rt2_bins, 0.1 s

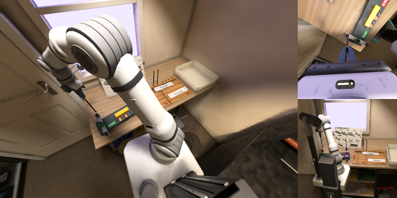R 485 348 309, 0 0 -100, -72 -69 0, 6. Base. Head -23 54. Camera -9 122 776, 54 -23 -81, -39 -92 0

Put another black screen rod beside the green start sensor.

0 127 129 126 128 128 128 254 128 128 128 128 128
